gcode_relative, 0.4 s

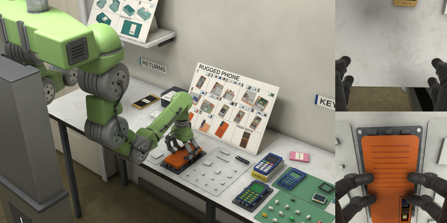R 481 -148 23, 0 0 -100, 0 100 0, 47, tips 19 -32 131, 18 31 130, -18 30 130, -18 -31 131. L 531 357 164, 0 0 -100, 0 -100 0, 126, tips 18 74 147, 18 -74 147, -18 -74 147, -18 74 147. Base. Camera -617 -1088 1077, 63 59 -50, 66 -75 -3

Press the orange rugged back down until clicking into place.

T1 G91 G1 X-0.5 Y0.3 Z-12.7
T1 M100 (middle) 0.0 1.1 0.2
T2 G91 G1 X-0.9 Y0.3 Z0.4
